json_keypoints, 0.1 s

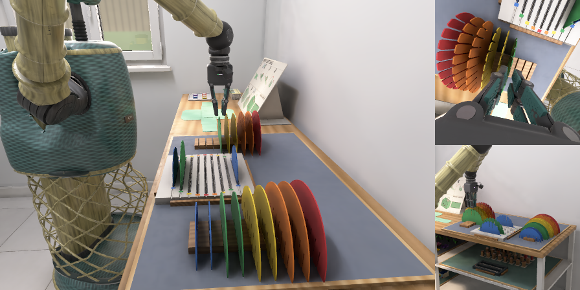R 580 -38 143, 0 0 -100, -96 -29 0, 13. Camera 781 -880 364, -22 90 -38, 97 24 -1
{"arm": {"points": [580.2, -38.0, 262.5, 596.0, -33.2, 142.6, 564.5, -42.9, 142.5]}}

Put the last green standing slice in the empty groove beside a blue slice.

{"arm": {"points": [579.7, -38.0, 258.5, 595.6, -33.2, 138.5, 564.1, -42.9, 138.5]}}
